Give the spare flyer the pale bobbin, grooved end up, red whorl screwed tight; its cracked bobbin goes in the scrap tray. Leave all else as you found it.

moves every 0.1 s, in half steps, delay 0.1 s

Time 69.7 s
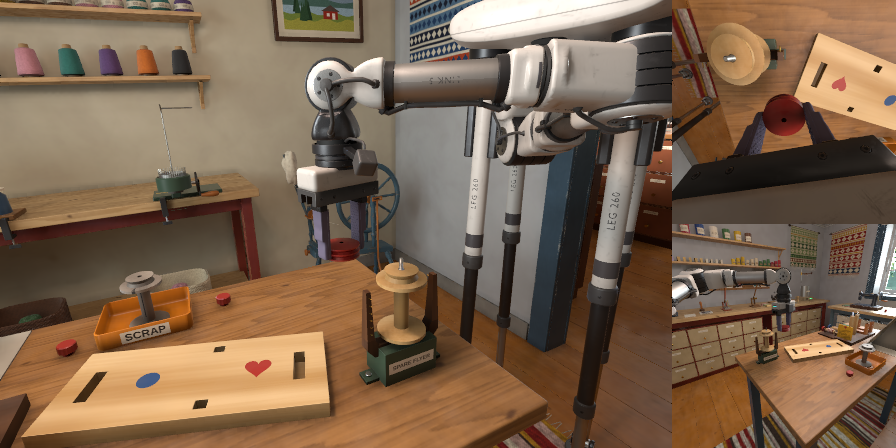C517 R501549375498600499422498438051e589496364

R582460464502470498500
R571478468500476498500e568494503
R549502478500484500500e550508500
R529522487500490500500e530512499
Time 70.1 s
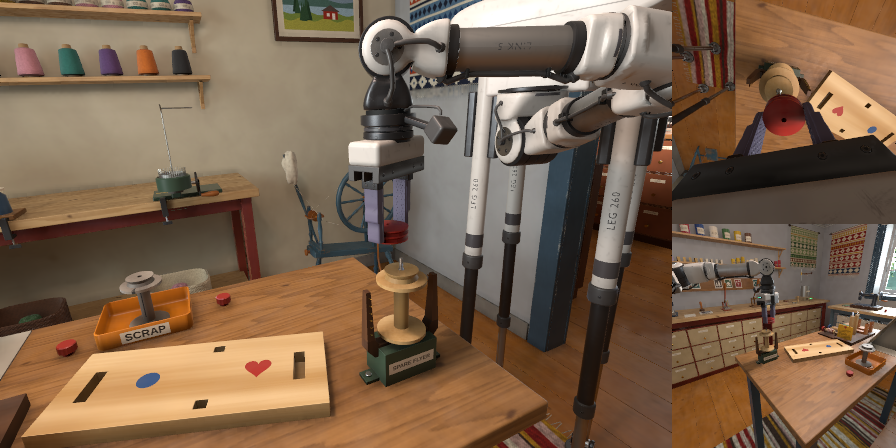C517 R517542368499600499437499423051e608492365

R512532495
R504530498
R500518500500500500500
hold
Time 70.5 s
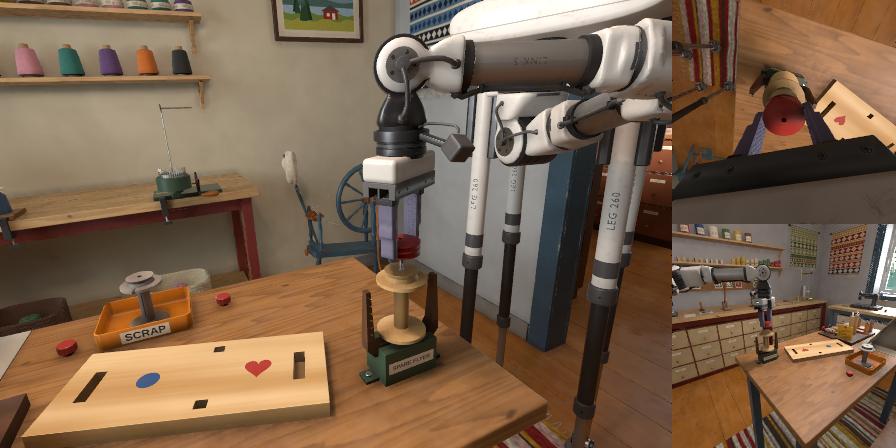C517 R519547367499600500438499421051e610493364

R500500500
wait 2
R500502500
R500506500
R500510500
R500512498
